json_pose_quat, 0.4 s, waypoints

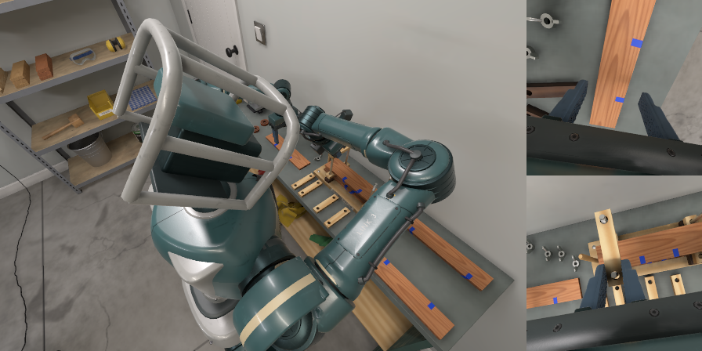R 456 95 165, 50 0 -86, 0 -100 0, 21. L 432 349 73, 0 0 -100, -100 -1 0, 70. Base. Camera 6 -294 750, 27 59 -76, 84 -53 -11
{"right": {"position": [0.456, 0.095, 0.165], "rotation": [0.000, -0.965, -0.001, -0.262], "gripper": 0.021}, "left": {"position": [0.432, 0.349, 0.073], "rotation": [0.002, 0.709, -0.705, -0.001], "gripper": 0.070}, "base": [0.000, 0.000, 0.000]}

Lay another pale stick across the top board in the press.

{"right": {"position": [0.456, 0.095, 0.110], "rotation": [-0.001, -0.966, -0.006, -0.259], "gripper": 0.000}}
